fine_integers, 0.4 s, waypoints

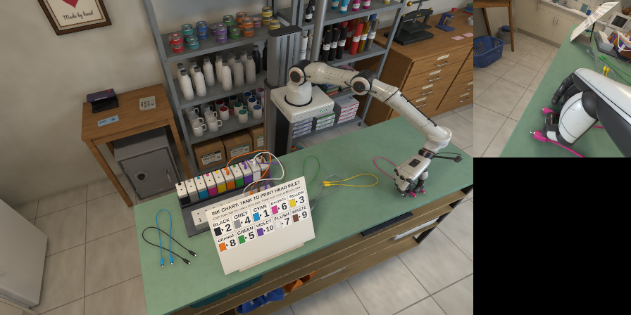R 823 200 853, 31 1 -95, 0 -100 -1, 10, tips 24 44 154, 25 89 156, 9 62 106, -14 57 94, -31 56 85. Base. Camera 1260 -774 1960, -66 19 -73, 34 94 -7
82300,19997,85326,-30957,-18,-4969,995,2404,4395,15434,2500,8884,15631,869,6156,10576,-1413,5727,9367,-3066,5584,8487,0,0,0

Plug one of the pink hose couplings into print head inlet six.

82292,18265,85375,-30955,-22,-4989,979,2403,4415,15431,2423,8925,15664,857,6157,10589,-1405,5751,9380,-3036,5588,8500,4,8,0
